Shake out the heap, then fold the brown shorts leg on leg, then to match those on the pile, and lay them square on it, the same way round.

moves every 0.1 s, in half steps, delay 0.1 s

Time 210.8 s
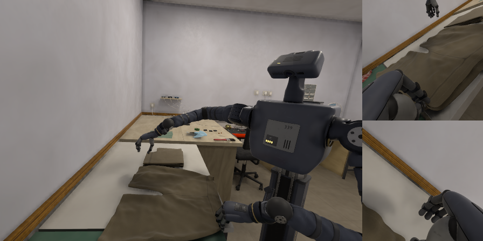C511 R448600492479598498403479489042t515518624i521575625m504576625r487576622l472578609e546545543 L549627390479593530589531467000t511449620i521444626m504441628r487453622l472451609e654607343

hold
hold
hold
R500500500500498500500
R499500498500496500500e503510501
R499500498502492499500e502514499
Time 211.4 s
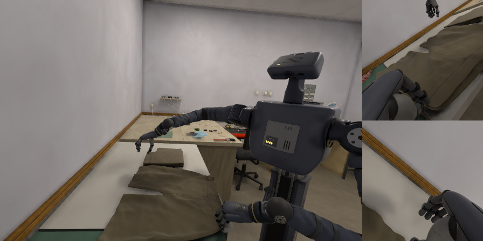C511 R448600492479598497403479488042t515518624i521575625m504576625r487576622l472578609e546546543 L549627390479593530589531466000t511449620i521444626m504441628r487453622l472451609e654607343

R499500498502486499500t500499500i500501500r500501500l500501500e502510499
R498502497502482499500e502506499
R496502498503478498500m500501500e499508498
R496502498504474495500e495508496
R495504496504472495500t500499500i500501500r500501500l500501500e491510494
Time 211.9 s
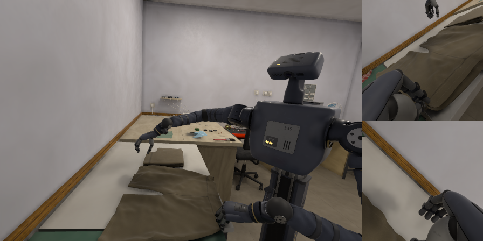C511 R447601491482598497406482470044t515517624i521576625m504576625r487576622l472578609e546548543 L549627390479593530589531466000t511449620i521444626m504441628r487453622l472451609e654607343

R495506496502470496500m500501500
R496506498503470498500t500499500i500501500m500501500r500502500l500502500e491510494
R496506498503470498500t500499500i500501500e493516493
R498508497502470496500t500499500i500501500m500501500e489516491
R496510498504468495500t500499500e482512488
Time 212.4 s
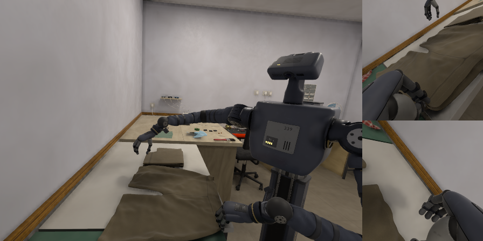C511 R446602490486599495416486447046t515517624i521577625m504577625r487578622l472580609e543551541 L549627390479593530589531466000t511449620i521444626m504441628r487453622l472451609e654607343

R496512498505468497500t500498500i500501500m500501500r500501500l500501500e481514486
R496512498503470498500i500501500
R499514498503470498500i500502500m500502500r500501500
R499514498505470497500
R496514498504470495500t500499500r500501500l501501500
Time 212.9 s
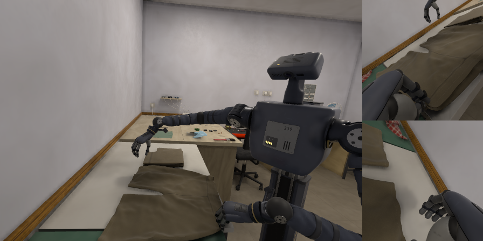C511 R446606490491599495435491425049t515515624i521579625m504579625r487579622l472581609e537551537 L549627390479593530589531466000t511449620i521444626m504441628r487453622l472451609e654607343

R496516498504470495500
R497516499503470498500t500498500i500501500m500501500r500502500l500502500
R500514500503474498500t500499500l500501500e470466484
R500512500503480498500e475468485
R499510498502482499500e477482484
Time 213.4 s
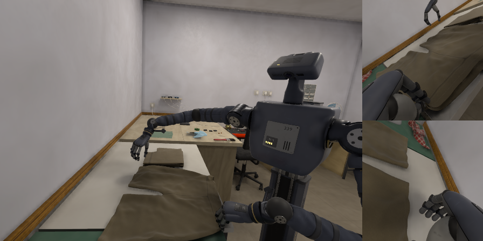C511 R445610489495600497456495410052t515513624i521580625m504580625r487581622l472583609e528544533 L549627390479593530589531466000t511449620i521444626m504441628r487453622l472451609e654607343

R497510502502482499500t500499500i500501500l500501500e482510484
R498512504503478498500e487542480
R500518500502476496500i500501500m500501500r500501500
R499522498504474495500t500499500
R499522498505472497500
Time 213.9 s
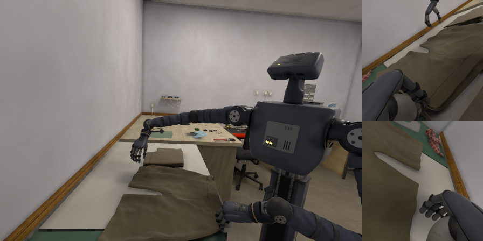C511 R445613490498600498475498403053t515513624i521581625m504581625r487582622l472584609e524553526 L549627390479593530589531466000t511449620i521444626m504441628r487453622l472451609e654607343

R501522497503478498500
R501522502502488499500
R501522504
R501520504500498500500
R499514503
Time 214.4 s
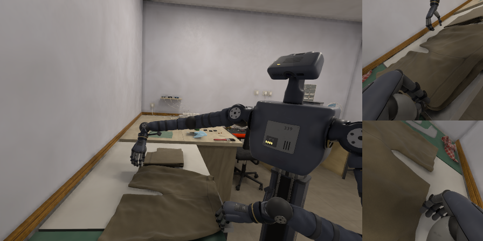C511 R445620490500600500489500401054t515512624i521581625m504581625r487582622l472584609e521559521 L549627390479593530589531466000t511449620i521444626m504441628r487453622l472451609e654607343

R501508502
R501504502
hold
hold
hold
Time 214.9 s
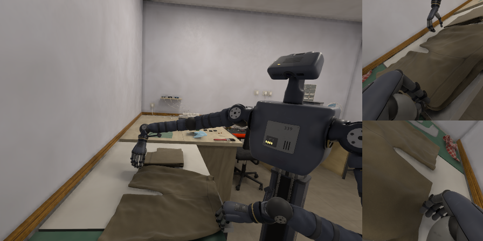C511 R445621491500600500489500401054t515512624i521581625m504581625r487582622l472584609e521560521 L549627390479593530589531466000t511449620i521444626m504441628r487453622l472451609e654607343

R502506499
R502512499
R504516499
R504520499
R504522499
R504522499
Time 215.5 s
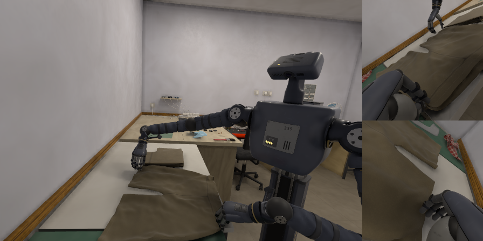C511 R446625490500600500489500401054t515512624i521581625m504581625r487582622l472584609e521562520 L549627390479593530589531466000t511449620i521444626m504441628r487453622l472451609e654607343

R503518501
R503514501
R503508501
hold
hold
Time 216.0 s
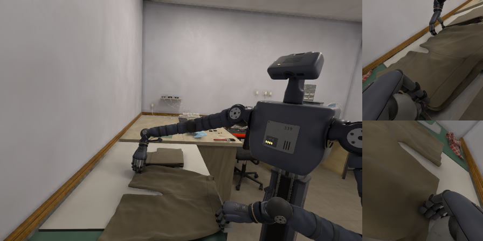C511 R446629491500600500489500401054t515512624i521581625m504581625r487582622l472584609e521564520 L549627390479593530589531466000t511449620i521444626m504441628r487453622l472451609e654607343

Rt500501500r500496500l500497500
Rt501512499i500494500m501497500r500494500l500494500
Rt502523496i500488499m501494499
Rt502530493i500484498m500491498r500496500l500496500
Ri500486497m500491498r500494500l500495500
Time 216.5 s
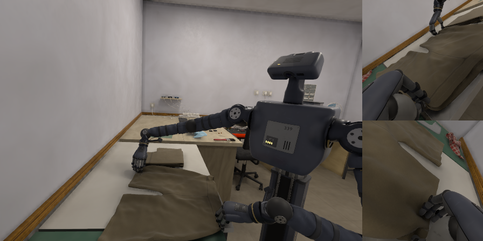C511 R446629491500600500489500401027t516532621i521571624m504576624r487576622l472578609e521563520 L549627390479593530589531466000t511449620i521444626m504441628r487453622l472451609e654607343

Rt500508499i500492499m500493500r500492500l500493500
Rt500498502i500497500r500493500l500493500
Rt499492504i500502502r500497500l500496500
Rt499486504i500506502m500502501r500502500l500501500
Rt499483504i500508502m500503501r500505500l500504500
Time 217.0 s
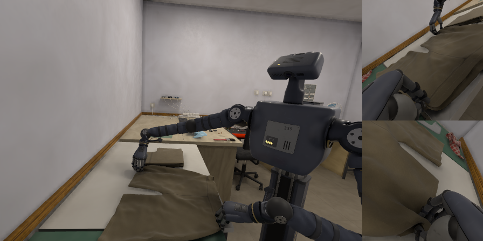C511 R446629491500600500489500401018t516535622i521566625m504569624r487569622l472571609e521563520 L549627390479593530589531466000t511449620i521444626m504441628r487453622l472451609e654607343

Rm500503501
Ri500504500l500503500
Rt500496500i500503500m500501500
hold
Rt500502500i500501500r500496500l500496500
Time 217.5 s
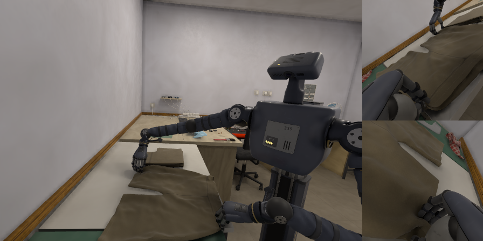C511 R446629491500600500489500401037t515521624i521573625m504572625r487573622l472575609e521563520 L549627390479593530589531466000t511449620i521444626m504441628r487453622l472451609e654607343

Rt500511498i500496499m500498499r500494500l500494500
Rt501522495i500490498m500495499
Rt503530490i500484496m500492498
Rt503527489i500485496m500492498r500498500l500498500
Rt502519492i499488497m500492498r500497500l500497500
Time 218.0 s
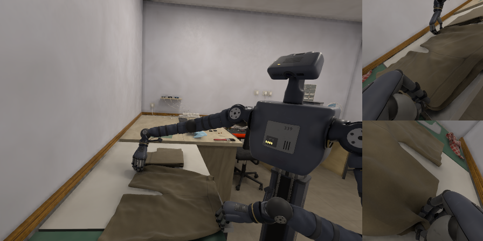C511 R446629491500600500489500401001t517548617i521561623m504565623r487567622l472569609e521563520 L549627390479593530589531466000t511449620i521444626m504441628r487453622l472451609e654607343

R500498500i499490498m500494499r500496500l500496500
Rt501512495i499488497m500494499r500496500l500496500
Rt502514494i500486496m500494499r500495500l500496500
Rt502515492i500485494m500493498r500496500l500496500
Rt502516492i499484494m500493498r500496500l500496500
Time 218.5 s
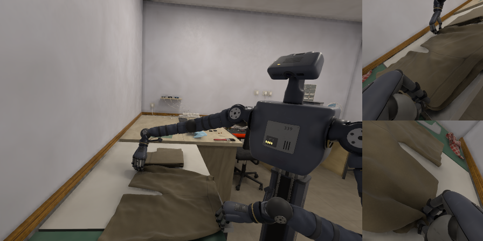C511 R446629490500600500489500401000t517549618i521561624m504561624r487560622l472563609e521563520 L549627390479593530589531466000t511449620i521444626m504441628r487453622l472451609e654607343

Rt502517491i499483494m500492498
Rr500498500
Ri500482494m501492497r500498500l500498500
Rt502518490i499482493m501492497r500498500l500498500
Rt502519490i499482493r500498500
Ri498482493m500491497l500499500
Ri499481493l500499500
Rt502519489r500499500
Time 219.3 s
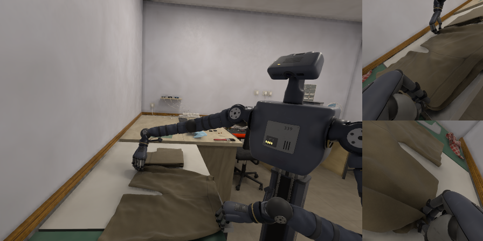C511 R446629491500600500489500401000t517549619i521561625m503559625r487556622l472558609e521563520 L549627390479593530589531466000t511449620i521444626m504441628r487453622l472451609e654607343

Rt503520489i499480492m501491496l500498500
Rm501491496r500498500
hold
Ri499480492m501490496
Rt503520489
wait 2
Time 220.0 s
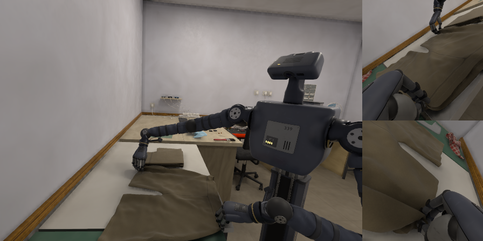C511 R446629491500600500489500401000t518550619i523561625m504559625r487554622l472556609e521563520 L549627390479593530589531466000t511449620i521444626m504441628r487453622l472451609e654607343

R500492500t502521488l501499500
R499484498
R499476496
R500470493
R500468490
